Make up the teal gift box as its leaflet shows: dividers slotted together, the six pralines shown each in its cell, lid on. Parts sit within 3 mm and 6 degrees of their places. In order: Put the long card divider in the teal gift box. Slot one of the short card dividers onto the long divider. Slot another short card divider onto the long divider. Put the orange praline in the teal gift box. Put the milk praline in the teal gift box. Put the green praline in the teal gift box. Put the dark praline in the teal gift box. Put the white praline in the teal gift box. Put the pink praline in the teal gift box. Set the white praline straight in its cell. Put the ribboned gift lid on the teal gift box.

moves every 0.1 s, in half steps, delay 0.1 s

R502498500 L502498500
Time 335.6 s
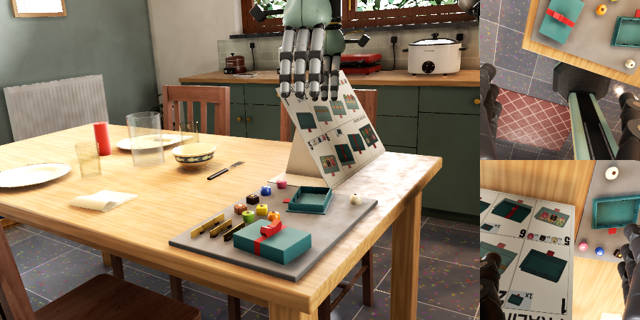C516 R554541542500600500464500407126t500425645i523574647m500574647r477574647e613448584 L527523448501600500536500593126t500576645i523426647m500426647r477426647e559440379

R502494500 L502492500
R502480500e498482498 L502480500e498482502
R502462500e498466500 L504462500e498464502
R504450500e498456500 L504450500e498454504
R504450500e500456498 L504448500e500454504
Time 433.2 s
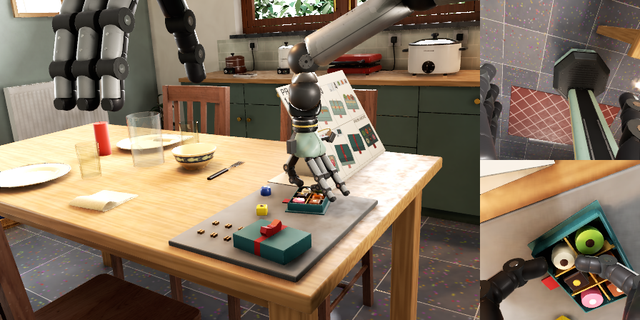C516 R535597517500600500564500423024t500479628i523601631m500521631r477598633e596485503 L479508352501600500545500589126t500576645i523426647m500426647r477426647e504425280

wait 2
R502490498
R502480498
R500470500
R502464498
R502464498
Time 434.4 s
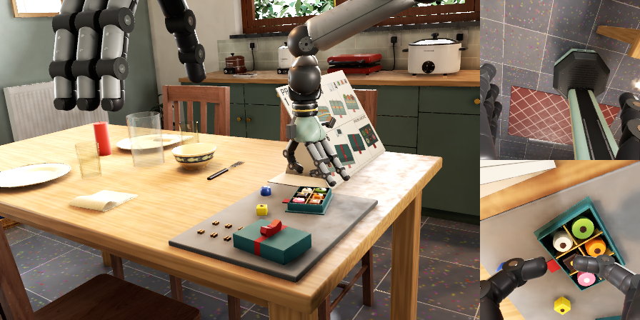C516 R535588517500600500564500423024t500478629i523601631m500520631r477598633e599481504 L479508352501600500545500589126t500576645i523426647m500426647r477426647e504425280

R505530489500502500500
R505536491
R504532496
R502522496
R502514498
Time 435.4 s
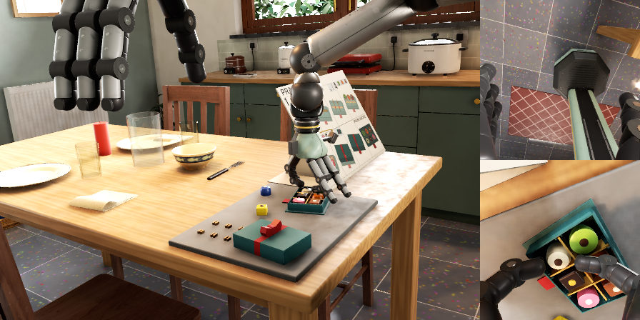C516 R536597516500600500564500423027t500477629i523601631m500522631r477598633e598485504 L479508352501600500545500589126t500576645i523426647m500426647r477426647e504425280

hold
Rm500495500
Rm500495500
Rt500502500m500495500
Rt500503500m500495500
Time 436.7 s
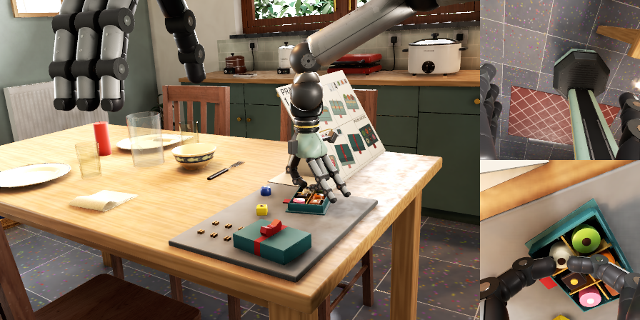C516 R535597516499600500563501423009t500488629i523600631m500514630r477598633e598485504 L479508352501600500545500589126t500576645i523426647m500426647r477426647e504425280

Rt500503500
Rt500503500
hold
Rt500503501
hold
Rt500500501
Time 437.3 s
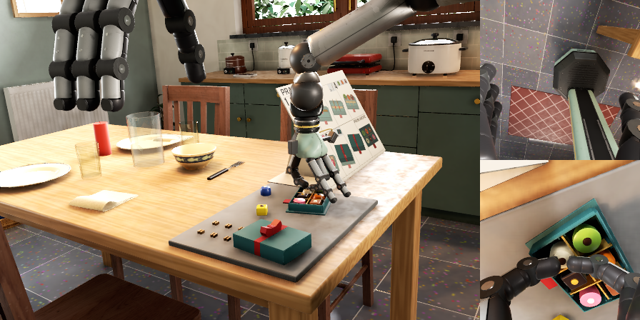C516 R535597516500600500564501423005t500492628i523600631m500514630r477598633e598485504 L479508352501600500545500589126t500576645i523426647m500426647r477426647e504425280

Rt500498500i500501499m500498500r500503497
Rt500498500i500500499r500502498
R500500502i500499500r500501499
R499500506
R499500506i500501499
R498500504i500504497r500504497
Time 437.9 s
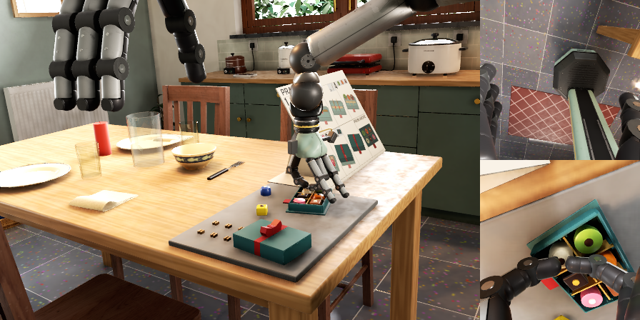C516 R535597517500600500564500423003t500492628i523595635m500513630r477596635e597485504 L479508352501600500545500589126t500576645i523426647m500426647r477426647e504425280

Rt500496501m500501500
R500498502t500491501m500505501
R502498500t500487502i500504496m500507501r500504496
Rt500487502i500504496r500504496
Rt500492500
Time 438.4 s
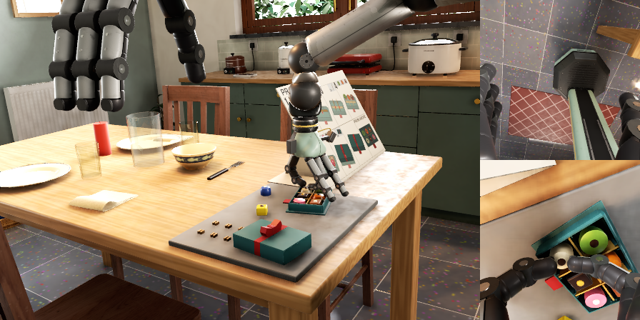C516 R535597518500600500564500423016t500484629i523599632m500517630r477599632e597485504 L479508352501600500545500589126t500576645i523426647m500426647r477426647e504425280

Rt500496500m500502500
hold
hold
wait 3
R500490498
R502482498e496488498 Le498500502
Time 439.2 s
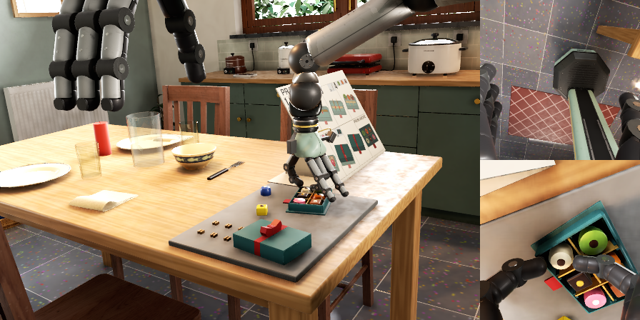C516 R535597518500600500564500423025t500478629i523598633m500520631r477598633e597485504 L479508352501600500545500589126t500576645i523426647m500426647r477426647e504425280

R502470498
R500462498
R500464498
R502472498
hold
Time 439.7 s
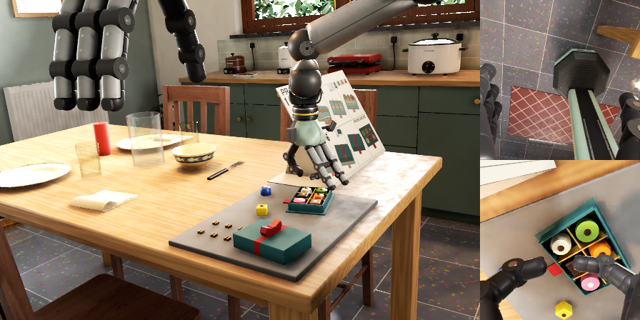C516 R535589518499600500563501423025t500478629i523598633m500520631r477598633e599481504 L479508352501600500545500589126t500576645i523426647m500426647r477426647e504424280

R502494498
hold
hold
R497488490t500499500m500502500
R492476477
R481472448500496500500
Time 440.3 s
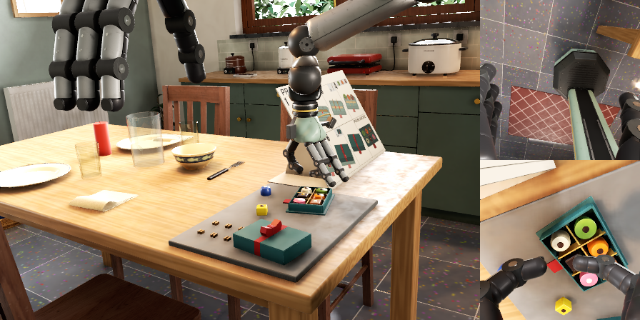C516 R534587516500600500564500423026t500478629i523598633m500521631r477598633e600480504 L479508352501600500545500589126t500576645i523426647m500426647r477426647e504424280

R469474417500494500500t500499500
R459478394500494500500e459484492
R456482382500492498500
R456488380500492498500
R456494380498492500500
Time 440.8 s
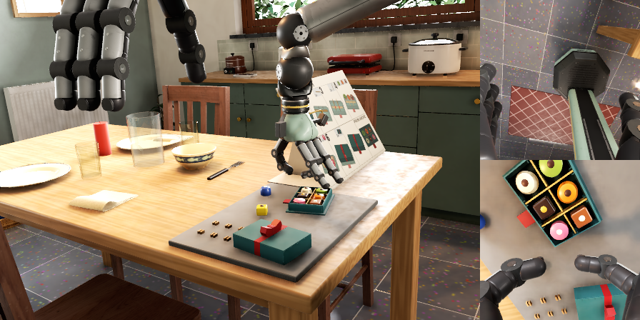C516 R524581491500600501568500427027t500477629i523598633m500522631r477598633e588477501 L479508352501600500545500589126t500576645i523426647m500426647r477426647e504425280

R453502378498492500500
R456508380500494500500e412502465
R458512388500494500500
R464514405498492500500
R477516436
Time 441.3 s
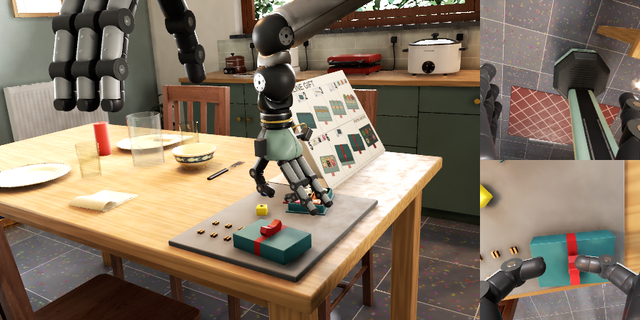C516 R512583460500600500573500431028t500477629i523598633m500522631r477598633e567479493 L479508351501600500545500589126t500576645i523426647m500426647r477426647e504425280

R488518465
R499512486
R502502496500500500500
hold
hold
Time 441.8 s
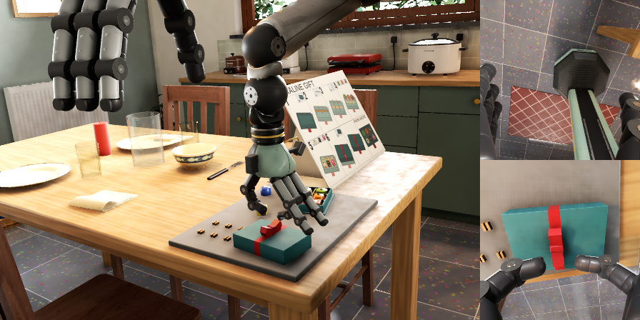C516 R509586453500600500574500432028t500477629i523598633m500522631r477598633e563481490 L479508352501600500545500589126t500576645i523426647m500426647r477426647e504425280

hold
hold
R502500502
hold
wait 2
R502512502
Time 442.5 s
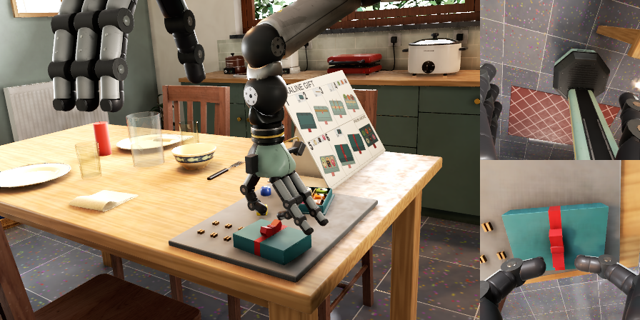C516 R509586454500600500574500432028t500477629i523598633m500522631r477598633e564481490 L479508351501600500545500589126t500576645i523426647m500426647r477426647e504425280

R502524502
R502530502
R502528500
R502522500
R502514500
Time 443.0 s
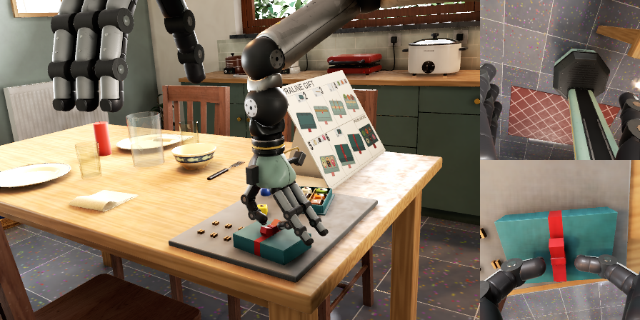C516 R510593454501600500574500432028t500477629i523598633m500522631r477598633e563485490 L479508351501600500545500589126t500576645i523426647m500426647r477426647e504425280

hold
hold
Rt500502500m500498500
Rt500505500m500495500
Rm500495500
Rt500504500m500495500
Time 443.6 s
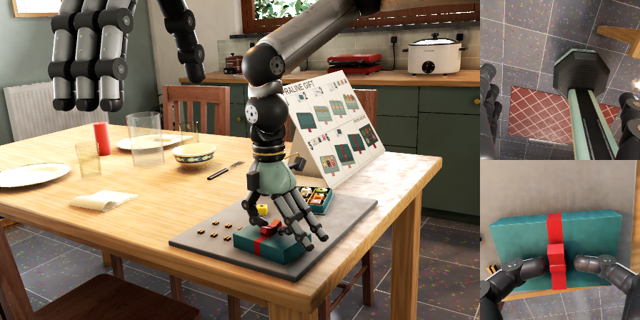C516 R510595454500600500574500432023t500479629i523598633m500519631r477598633e563486490 L479508351501600500545500589126t500576645i523426647m500426647r477426647e504425280

Rt500503500m500495500
Rm500495500
Rt500503500m500495500
Rt500504500m500495500
Rt500500499m500498498
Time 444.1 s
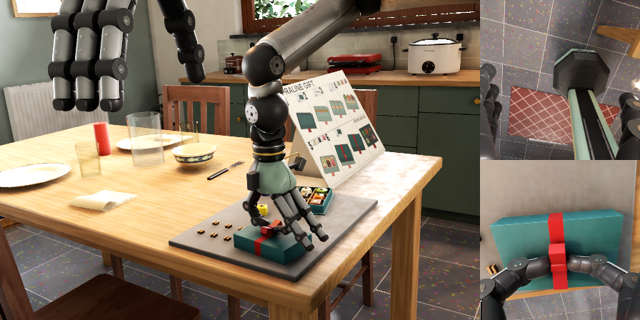C516 R510594454500600500574500432013t500483630i523598633m500513632r477598633e563486490 L479508351501600500545500589126t500576645i523426647m500426647r477426647e504425280

Rt500501498i500502498m500495497r500502499
Rt500501498i500498501r500498501
Rt500503498i500496503m500494497r500496503
Ri500496503m500495498r500494505
Rr500493505
Ri500500499
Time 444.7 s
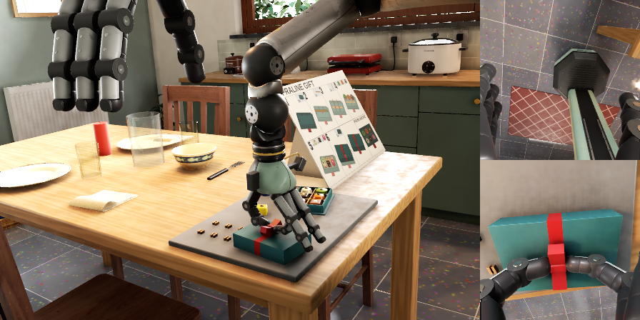C516 R510595454500600500574500432012t500482628i523591639m500512630r477595636e563486490 L479508351501600500545500589126t500576645i523426647m500426647r477426647e504425280

Ri500501499
R502490500r500496503
R502482500i500503498r500495503
R502474500
R502468502r500499500
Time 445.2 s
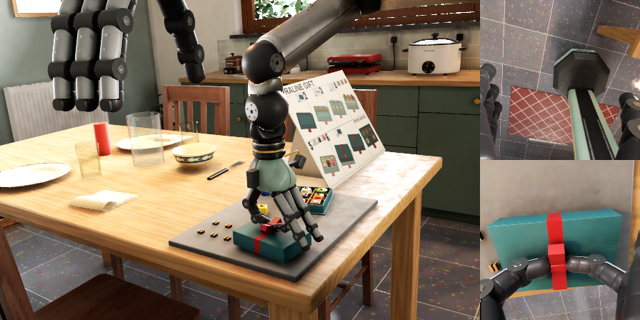C516 R510592454500600500574500432012t500483628i523588641m500512631r477587641e563484490 L479508351501600500545500589126t500576645i523426647m500426647r477426647e504425280

R509456513500502500500r500499500
R519448530500510500500r500498501
R534454561500538500500e555476531
R547466590500566500500e576482539
R557482611500578500500
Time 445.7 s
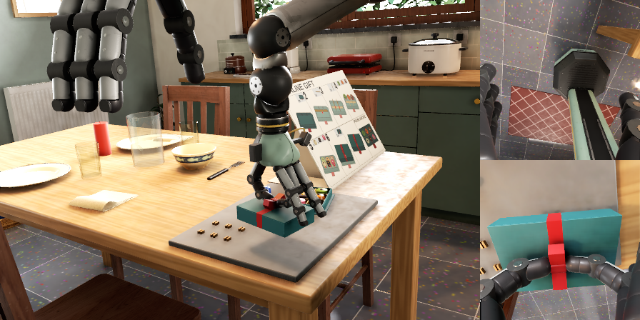C516 R514581464500600500559500419012t500483628i523590640m500512631r477584642e576478497 L479507351501600500545499589126t500576645i523426647m500426647r477426647e504424280

R562492618498580500500
R562498618498578500500
R562504616500578498500
R555510603502574498500
R541512582502564500500
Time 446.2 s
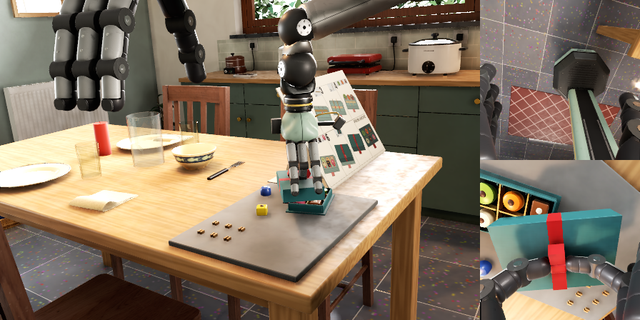C516 R531580495500600499489499401012t500483628i523590640m500512631r477583643e600481504 L479508352501600500545500589126t500576645i523426647m500426647r477426647e504424280

R528516555502540500500
R517516530500514500500
R509510513
Re498494500
hold
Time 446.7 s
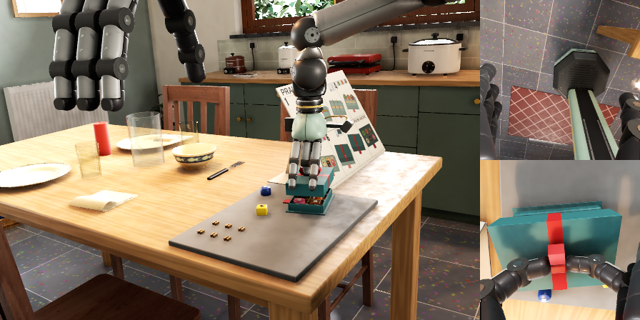C516 R536584506500600499465499406012t500483628i523590640m500512631r477583643e604483504 L479508352501600500545500589126t500576645i523426647m500426647r477426647e504424280

hold
hold
R500502496500500504500
R499506494499500508500
R502508496
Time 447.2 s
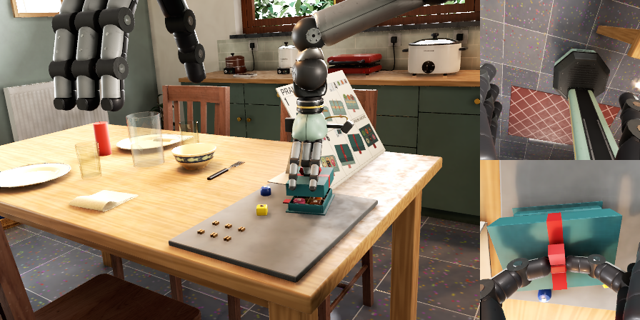C516 R536585506498600499465499406012t500483628i523590640m500512631r477583643e605483504 L479508352501600500545500589126t500576645i523426647m500426647r477426647e504424280

R502508498
R500510498
R500510498
R500510498
R502508498
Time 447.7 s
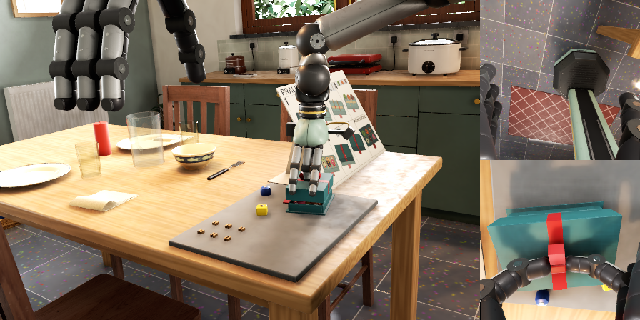C516 R536588506497600499465498406012t500483628i523590640m500512631r477583643e605484504 L479508352501600500545500589126t500576645i523426647m500426647r477426647e504424280

R502508498
R502508500
R502508500
R502510498
R500510496
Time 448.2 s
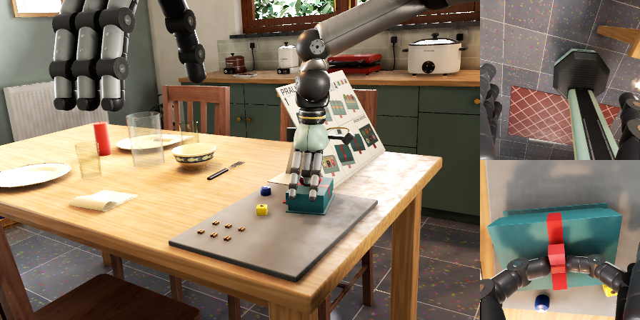C516 R536591506497600499465498406012t500483628i523590640m500512631r477583643e604485504 L479508352501600500545500589126t500576645i523426647m500426647r477426647e504424280

R500508498
R502508498
R502508498
R502506498
R500504498
